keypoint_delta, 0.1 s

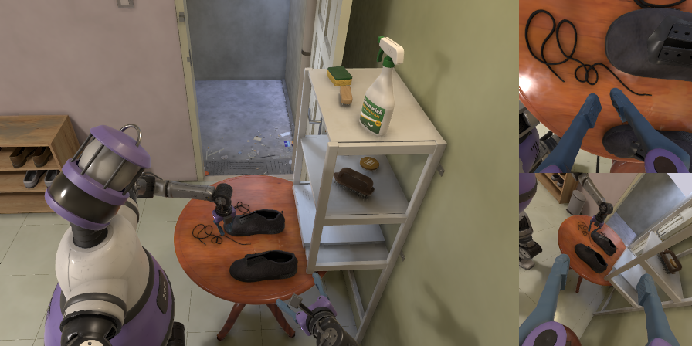R 117 874 524, -28 43 86, 82 -36 45, 100. L -126 1240 1034, 0 100 0, 89 0 45, 16. Camera 1322, 1 66 75, 100 -2 0

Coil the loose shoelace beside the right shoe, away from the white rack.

R500500500 L521517498494500508505500493
